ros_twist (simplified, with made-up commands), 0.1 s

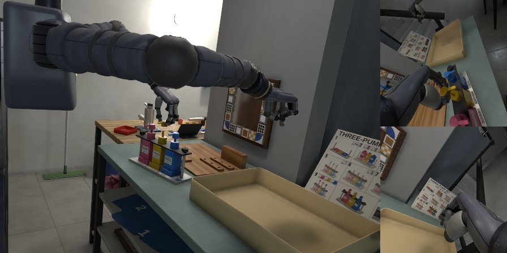R 688 -332 297, 43 1 -90, 90 -1 43, 0, tips 21 44 80, 18 47 124, 6 44 75, -10 40 66, -22 39 60. L 462 51 201, 0 0 -100, -59 81 0, 17, tips 15 -30 124, 23 -62 125, 6 -64 125, -10 -43 56, -22 -42 51. Base. Camera 38 -1027 456, 43 87 -22, 90 -42 12

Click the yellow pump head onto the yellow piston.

right_twist: {linear: {x: 0.000, y: 0.000, z: 0.000}, angular: {x: 0.00, y: 0.00, z: 0.00}}
right_gripper: {position: 0.000}
right_thumb: {thumb_x: 0.000, thumb_y: 0.000, thumb_z: 0.000}
right_index: {index_x: 0.000, index_y: 0.000, index_z: 0.000}
right_middle: {middle_x: 0.000, middle_y: 0.000, middle_z: 0.000}
right_ring: {ring_x: 0.000, ring_y: 0.000, ring_z: 0.000}
right_little: {little_x: 0.000, little_y: 0.000, little_z: 0.000}
left_twist: {linear: {x: -0.002, y: 0.003, z: -0.005}, angular: {x: 0.00, y: 0.00, z: 0.00}}
left_gripper: {position: 0.002}
left_thumb: {thumb_x: 0.000, thumb_y: 0.000, thumb_z: 0.000}
left_index: {index_x: 0.000, index_y: 0.000, index_z: 0.000}
left_middle: {middle_x: 0.000, middle_y: 0.000, middle_z: 0.000}
left_ring: {ring_x: 0.000, ring_y: 0.000, ring_z: 0.000}
left_little: {little_x: 0.000, little_y: 0.000, little_z: 0.000}
cmd_vel: {linear: {x: 0.000, y: 0.000}, angular: {z: 0.00}}
